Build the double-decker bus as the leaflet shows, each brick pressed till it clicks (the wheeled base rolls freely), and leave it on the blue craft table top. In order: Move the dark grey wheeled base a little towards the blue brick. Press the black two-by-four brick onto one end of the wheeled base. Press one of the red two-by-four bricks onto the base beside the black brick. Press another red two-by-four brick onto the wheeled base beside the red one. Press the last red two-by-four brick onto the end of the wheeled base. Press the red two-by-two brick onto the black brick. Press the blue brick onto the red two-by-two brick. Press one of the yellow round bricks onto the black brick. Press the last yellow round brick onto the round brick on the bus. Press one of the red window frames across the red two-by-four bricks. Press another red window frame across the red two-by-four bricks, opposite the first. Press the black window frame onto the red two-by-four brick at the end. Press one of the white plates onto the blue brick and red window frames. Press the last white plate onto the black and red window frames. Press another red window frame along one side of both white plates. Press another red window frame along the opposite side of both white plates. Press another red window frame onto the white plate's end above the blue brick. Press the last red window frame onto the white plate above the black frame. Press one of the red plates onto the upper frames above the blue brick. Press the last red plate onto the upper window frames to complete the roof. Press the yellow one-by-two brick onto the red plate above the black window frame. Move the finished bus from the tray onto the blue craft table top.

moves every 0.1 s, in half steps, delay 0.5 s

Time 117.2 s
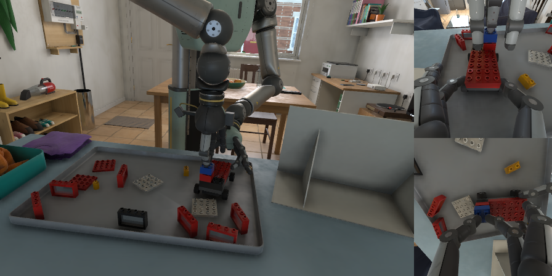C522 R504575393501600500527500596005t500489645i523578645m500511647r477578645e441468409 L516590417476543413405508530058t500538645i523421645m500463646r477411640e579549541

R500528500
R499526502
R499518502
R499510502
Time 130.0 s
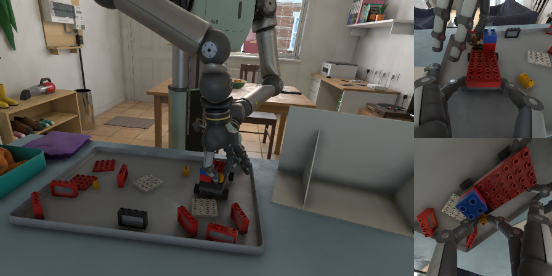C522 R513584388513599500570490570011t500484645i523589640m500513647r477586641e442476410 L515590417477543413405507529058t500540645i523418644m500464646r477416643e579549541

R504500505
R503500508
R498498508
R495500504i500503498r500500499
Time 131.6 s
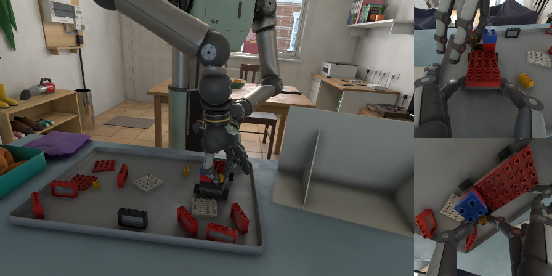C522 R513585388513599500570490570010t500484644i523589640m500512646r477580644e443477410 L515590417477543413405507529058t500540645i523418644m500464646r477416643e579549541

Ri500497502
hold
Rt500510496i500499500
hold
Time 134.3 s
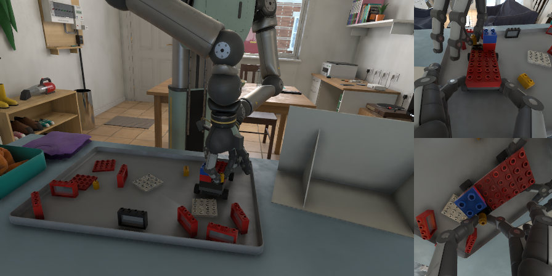C522 R514584388505600507571491570011t500484645i523584642m500513646r477584642e450476409 L515590417477543413405507529058t500540645i523418644m500464646r477416643e579549541

R504500502
R503498504
R502498505
R500500504m500493498
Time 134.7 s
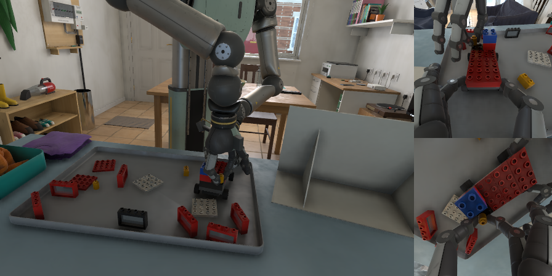C522 R514585388505600507571491570011t500484645i523584642m500513646r477584642e450477409 L515590417477543413405507529058t500540645i523418644m500464646r477416643e579549541

hold
R499502502e504496500
R499504502t500507498i500500501m500491497r500499500
R501506503t500507497i500497502m500489496r500497501
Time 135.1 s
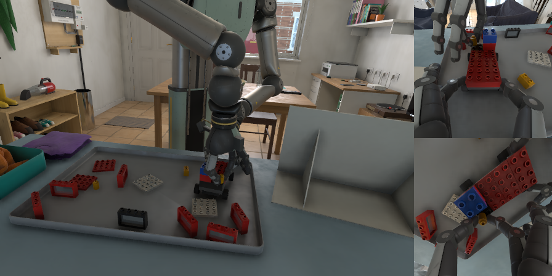C522 R514585388505600507571491570011t500484645i523584642m500513646r477584642e451477409 L515590417477543413405507529058t500540645i523418644m500464646r477416643e579549541

R501508503t500508496i500496502m500487495r500496502
R501508503t500509496i500495502m500486494r500496502
R501508503t500510496m500484494
Ri500498501m500484494r500498501
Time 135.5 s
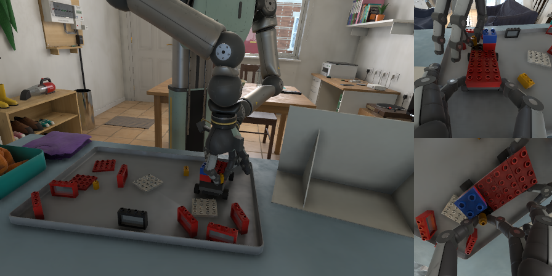C522 R514585388505600507571491570011t500484645i523584642m500513647r477584642e451476409 L515590418477543413405507529058t500540645i523418644m500464646r477416643e579549541

R499506502r500498501
R499504502
R499500502
hold
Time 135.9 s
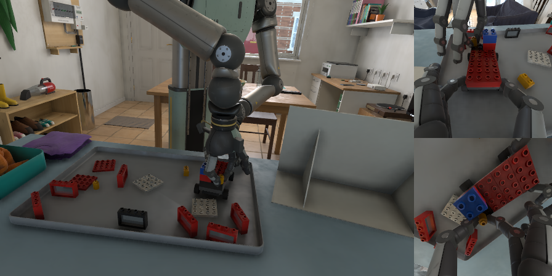C522 R514586388505600507571491570010t500485644i523579644m500512646r477580644e451477409 L515590418477543413405507529058t500540645i523418644m500464646r477416643e579549541

hold
hold
Rt500505498m500492497
Rt500500499m500499500
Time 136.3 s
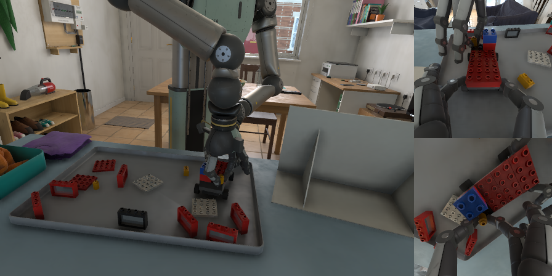C522 R514586388505600507571491570010t500485644i523578645m500512646r477578645e451477409 L515590417477543413405507529058t500540645i523418644m500464646r477416643e579549541

Rt500499500m500501500
hold
Rt500499500m500501500
Rt500499500m500501500
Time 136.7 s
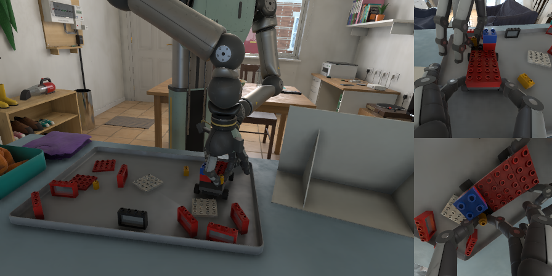C522 R514586388505600507571491570010t500485644i523578645m500512646r477578645e451477409 L515590417477543413405507529058t500540645i523418644m500464646r477416643e579549541

Rt500495500i500502499m500506500r500502499
Rt500493500i500512494m500509500r500512493
Rt500495500i500517491m500510500r500517491
R501498503t500498500i500516490m500509501r500516490
R501490503i500512491r500513491
R498478504i500507494m500500501r500505495
R489460503500498500500t500502500i500507494m500496499r500507494
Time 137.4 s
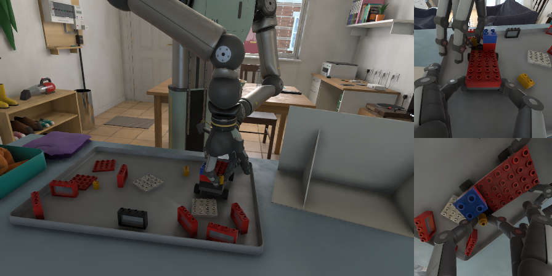C522 R514586388505600507571491570020t500480644i523581643m500517646r477581644e451477409 L515590417477543413405507529058t500540645i523418644m500464646r477416643e579549541

R478444504500492500500t500500501i500507494m500499500
R457436504500486500500t500501500m500498500r500506495
R429442506499482502500t500499500
R408462508499480502500t500499500i500503497r500503497
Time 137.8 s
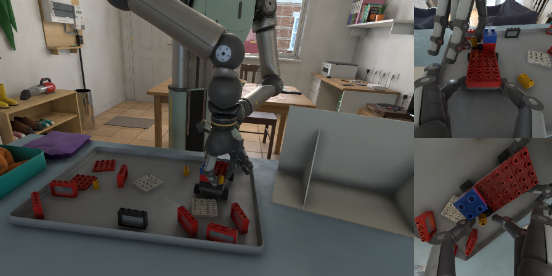C522 R513583388505600507571491570030t500477645i523596635m500524647r477597634e450476409 L515590417477543413405507529058t500540645i523418644m500464646r477416643e579549541

R394482508497478501500e413482524
R393502509497478501500e418488527
R393514509499478502500i500503497r500503498
R393520509499478502500
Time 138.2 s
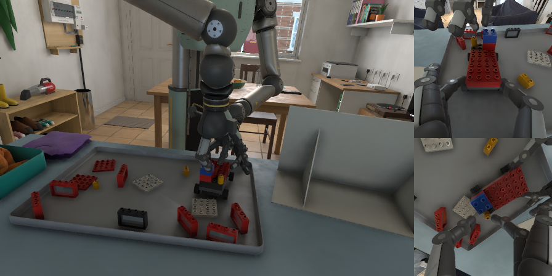C522 R504572388504600507565492576027t500478645i523601631m500522647r477601630e439469410 L515590417477543413405507529058t500540645i523418644m500464646r477416643e579549541

R394522508499478502500r500502498
R396522508499478502500
R393522509497478501500
R395522510498478499500
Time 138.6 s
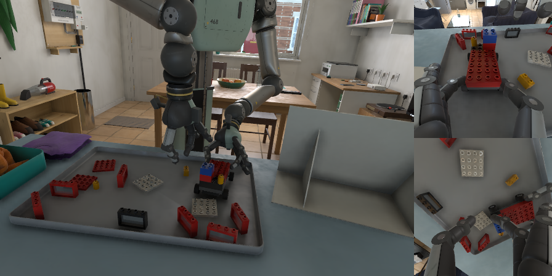C522 R481572390503600506551493586027t500477645i523600632m500522647r477601631e421467416 L515590417477543413405507529058t500540645i523418644m500464646r477416643e579549541

R393522509498478499500
R399522508497480501500
R408522508497480501500
R425522506497480501500
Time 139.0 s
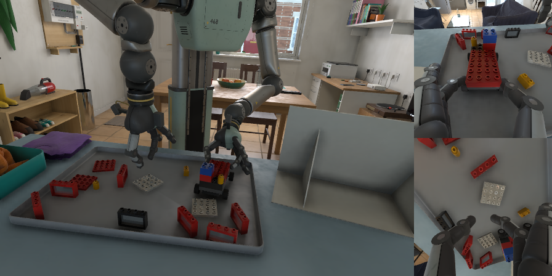C522 R458577391502600505536494593027t500477645i523600632m500522647r477603629e405469426 L515590417477543413405507529058t500540645i523418644m500464646r477416643e579549541

R447518506497482501500
R469512504499486502500
R486506504
hold
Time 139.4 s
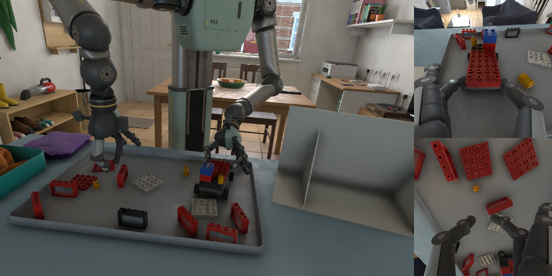C522 R436582392501600504521496598027t500477645i523600632m500522647r477603629e394470437 L515590417477543413405507529058t500540645i523418644m500464646r477416643e579549541

R502498501
hold
hold
hold
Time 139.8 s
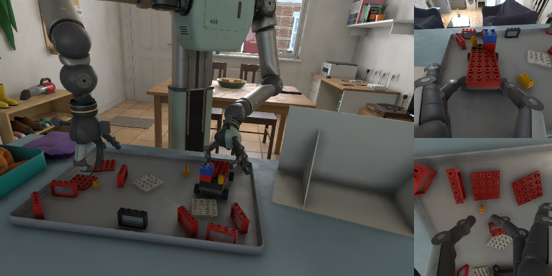C522 R428585393500600504511496599027t500477645i523600632m500522647r477603629e392471439 L515590417477543413405507529058t500540645i523418644m500464646r477416643e579549541

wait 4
R504512502
R505526503
R503538504
R501540503
R500536504
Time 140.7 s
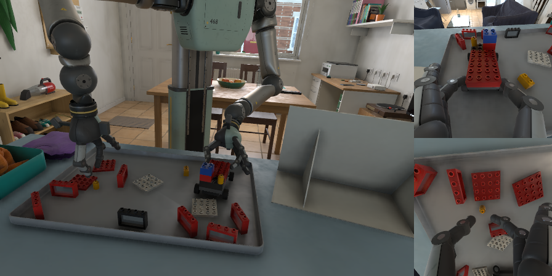C522 R428585393500600504511496599027t500477645i523600632m500522647r477603629e392471439 L515590417477543413405507529058t500540645i523418644m500464646r477416643e579549541

R501526503
R501516503
R501508503
R501502503
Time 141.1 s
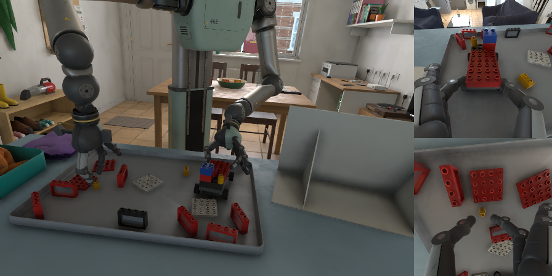C522 R428594393500600504511496599027t500477645i523600632m500522647r477603629e395472436 L515590417477543413405507529058t500540645i523418644m500464646r477416643e579549541

hold
Rt500501500i500503497m500498500
Rt500505500m500495500
hold
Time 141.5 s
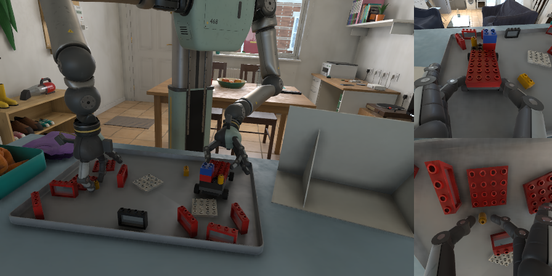C522 R428598393500600504511496599027t500477645i523600632m500522647r477603629e397473434 L515590417477543413405507529058t500540645i523418644m500464646r477416643e579549541

Rt500505500i500503497m500495500
Rt500505500m500495500
Rt500505500m500495500
Rt500505500m500495500
Rt500501500m500497499
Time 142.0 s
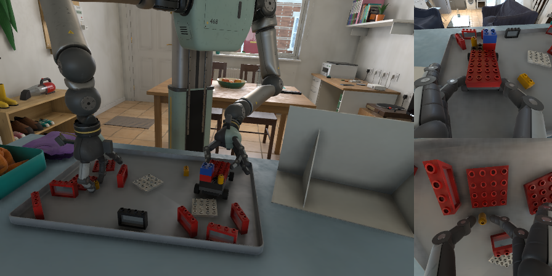C522 R428598393500600504511496599021t500480645i523600632m500518647r477603629e397473434 L515590417477543413405507529058t500540645i523418644m500464646r477416643e579549541

Rt500505498i500502498m500491496r500497502
Rt500508496i500498501m500485493r500494505
Rt500510495i500495504m500484493r500494505
R502488501t500511495i500494504r500494505
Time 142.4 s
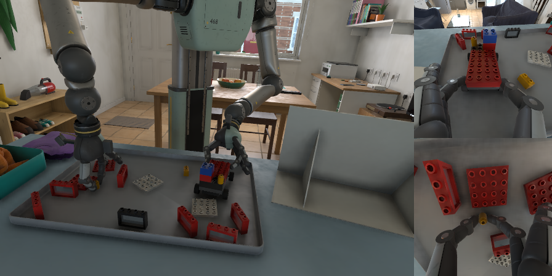C522 R428598393500600504511496599013t500484645i523599632m500514647r477603629e397473434 L515590417477543413405507529058t500540645i523418644m500464646r477416643e579549541

R504476502i500496503r500494505
R512458502498502499500t500510496i500498502r500493505
R524446501500504500500r500493504
R546436499500508500500r500493504
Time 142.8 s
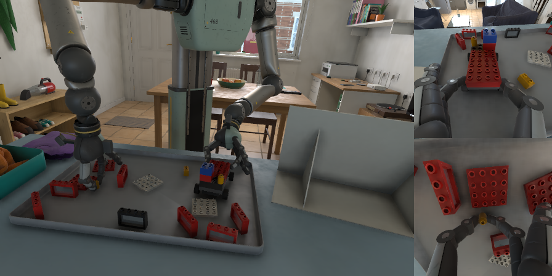C522 R428598393500600504511496599011t500485645i523595636m500513646r477598633e397473434 L515590417477543413405507529058t500540645i523418644m500464646r477416643e579549541

R566432499500510500500i500499500r500493504
R583440496500510500500i500498501r500493504
R595452496502508501500i500497502r500493504
R602462495502508501500i500495503r500494503
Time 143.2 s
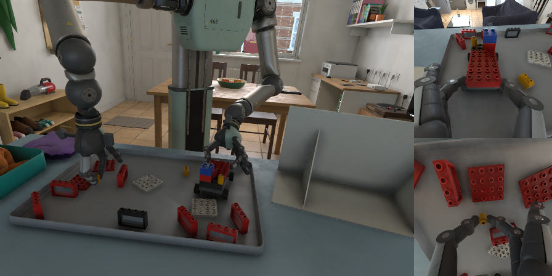C522 R431590393500600503513497599010t500485644i523589640m500513646r477590639e394472436 L515590417477543413405507529058t500540645i523418644m500464646r477416643e579549541

R602470495500510500500e558490449
R604476496501510498500i500498501r500497501e566488449
R606478497500508500500i500499500
R606478497500508500500
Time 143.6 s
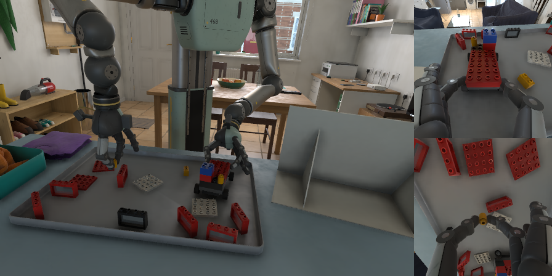C522 R451577392501600504520496598010t500485644i523587641m500513646r477581644e399470432 L515590417477543413405507529058t500540645i523418644m500464646r477416643e579549541

R604478496500510500500i500498501
R604480496501510498500i500497502
R604486496501510498500
R604494496500510500500
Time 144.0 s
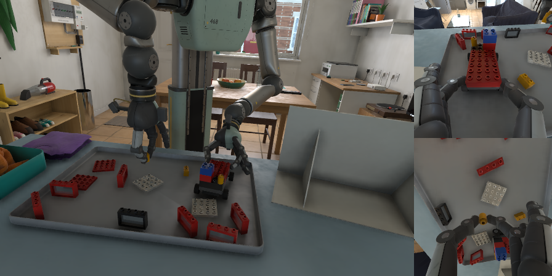C522 R473572390501600504527496596010t500485644i523583643m500513646r477578645e413468421 L515590417477543413405507529058t500540645i523418644m500464646r477416643e579549541

R601504497498508499500i500500499
R585516497498508499500e583508480
R562526499500508500500
R536528501500508500500i500497501
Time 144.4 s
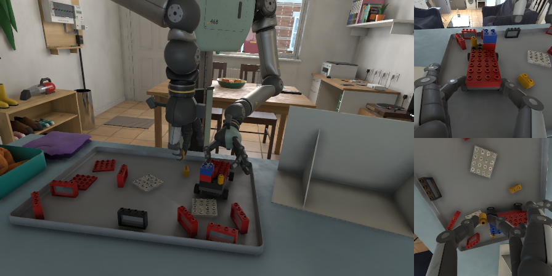C522 R493569389502600504534495594010t500485644i523581644m500513646r477578645e430468413 L515590417477543413405507529058t500540645i523418644m500464646r477416643e579549541

R517524502498506499500
R506514501
hold
R501500503
